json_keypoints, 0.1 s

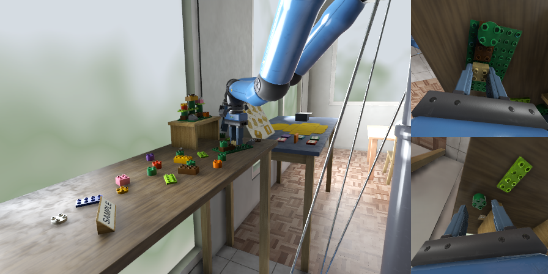R 676 -272 961, 19 15 -97, -65 76 0, 50. L 491 -103 948, 1 0 -100, 97 -24 1, 30. Base. Camera -88 787 1198, 63 -75 -21, -77 -64 -4
{"right": {"points": [653.2, -290.0, 1077.7, 698.3, -298.1, 961.5, 653.3, -244.9, 961.2]}, "left": {"points": [489.9, -103.1, 1067.9, 514.9, -109.4, 948.1, 466.1, -97.1, 947.8]}, "base": [0.0, 0.0, 0.000]}

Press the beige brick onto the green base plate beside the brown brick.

{"right": {"points": [653.3, -290.4, 1077.7, 698.4, -298.5, 961.5, 653.4, -245.3, 961.2]}, "left": {"points": [489.8, -102.7, 1067.9, 500.2, -105.3, 947.9, 480.7, -100.3, 947.8]}, "base": [0.2, 0.0, 0.000]}
